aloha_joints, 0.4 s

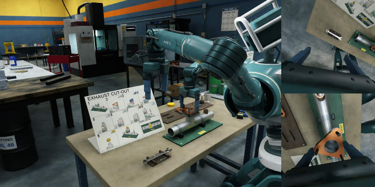R joints 112 19 -110 107 -73 72 6, 390 -26 135, -1 1 -100, -97 25 1, 95. L joints -5 121 26 106 126 -99 27, 352 371 336, 0 0 -100, 0 -100 0, 110. Torso joints 376. Base. Camera -58 1002 554, 59 -76 -28, -80 -60 -4
[-0.080, 2.115, 0.450, 1.844, 2.195, -1.720, 0.472, 1.00, 1.952, 0.326, -1.919, 1.860, -1.267, 1.261, 0.107, 0.86, 0.376, 0.000, 0.000, 0.000]

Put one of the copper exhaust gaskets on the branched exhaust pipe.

[-0.079, 2.115, 0.450, 1.844, 2.195, -1.720, 0.472, 1.00, 1.934, 0.322, -1.932, 1.862, -1.288, 1.244, 0.115, 0.84, 0.376, 0.000, 0.000, 0.000]
